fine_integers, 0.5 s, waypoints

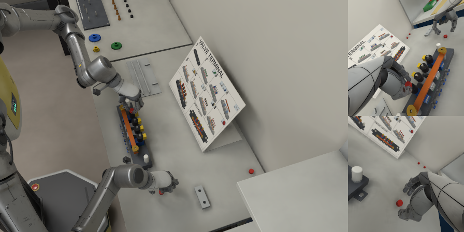R 527 -288 44, 0 0 -100, 100 0 0, 49, tips 13 18 134, 26 84 135, 6 84 135, -11 44 71. L 508 62 119, 0 -1 -100, -87 50 0, 12, tips 16 -36 134, 25 -64 135, 7 -64 135, -11 -47 60. Base. Camera 380 -796 1221, 21 56 -80, 95 -32 2
52735,-28824,4355,-22230,-22188,-3,4927,1328,1832,13403,2614,8386,13501,642,8372,13493,-1094,4376,7095,50778,6174,11881,15723,-27156,88,1165,1616,-3589,13387,2534,-6371,13539,659,-6378,13542,-1070,-4703,6017,0,0,0

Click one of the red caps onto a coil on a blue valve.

52747,-28786,4074,-22269,-22192,-18,4965,1309,1828,13401,2616,8474,13501,642,8376,13489,-1092,4375,7104,50821,6251,11885,15737,-27152,94,0,1513,-5075,13002,2402,-5677,13358,637,-5705,13260,-1068,-4708,6015,-2,-4,-4
